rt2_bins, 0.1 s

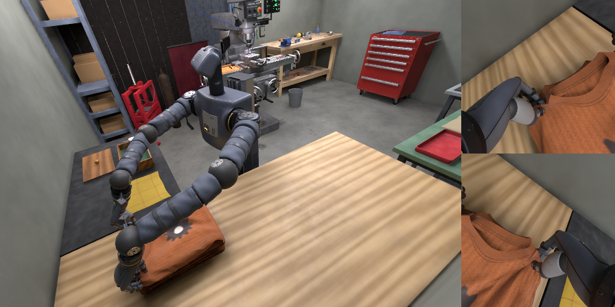R 642 112 876, -28 18 -94, 93 -20 -31, 3, tips 15 37 124, 21 54 126, 4 57 125, -13 53 122, -30 56 110. L 686 313 875, -33 -6 -94, -93 20 32, 2, tips 15 -37 123, 21 -53 126, 5 -56 126, -13 -53 122, -29 -56 110. Base. Camera 622 798 1576, -49 -64 -59, -75 66 -10

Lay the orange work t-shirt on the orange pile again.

0 128 128 128 128 128 128 147 128 125 128 128 130 127 128 131 128 129 128 127 128 130 128 128 128 128 128 128 128 142 128 133 128 128 123 127 127 125 128 128 126 128 128 128 128 128 128 128
